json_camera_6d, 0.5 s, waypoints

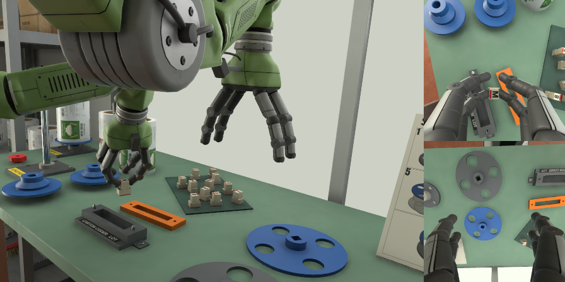R 57 4 580, -6 98 21, -76 -18 63, 126, tips 18 -74 147, 18 74 147, -18 74 147, -18 -74 147. L -196 74 751, -26 80 54, 85 -8 52, 12, tips 18 14 146, 18 -14 147, -18 -15 147, -18 15 147. Base. Camera 335, 5 -98 -21
{"right": {"position": [0.057, 0.004, 0.580], "rotation": [-0.648, 0.122, -0.752, -0.760, -0.176, 0.626], "gripper": 0.126, "thumb": [0.018, -0.074, 0.147], "index": [0.018, 0.074, 0.147], "middle": [-0.018, 0.074, 0.147], "ring": [-0.018, -0.074, 0.147]}, "left": {"position": [-0.196, 0.074, 0.751], "rotation": [-0.456, -0.595, 0.662, 0.852, -0.076, 0.518], "gripper": 0.012, "thumb": [0.018, 0.014, 0.146], "index": [0.018, -0.014, 0.147], "middle": [-0.018, -0.015, 0.147], "ring": [-0.018, 0.015, 0.147]}, "base": [0.000, 0.000, 0.000]}

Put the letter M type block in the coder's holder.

{"right": {"position": [0.057, 0.004, 0.580], "rotation": [-0.648, 0.123, -0.752, -0.760, -0.176, 0.626], "gripper": 0.126, "thumb": [0.018, -0.074, 0.147], "index": [0.018, 0.074, 0.147], "middle": [-0.018, 0.074, 0.147], "ring": [-0.018, -0.074, 0.147]}, "left": {"position": [-0.246, 0.096, 0.725], "rotation": [-0.670, -0.569, 0.477, 0.644, -0.126, 0.755], "gripper": 0.013, "thumb": [0.018, 0.014, 0.146], "index": [0.018, -0.014, 0.146], "middle": [-0.018, -0.009, 0.145], "ring": [-0.018, 0.009, 0.145]}, "base": [0.000, 0.000, 0.000]}
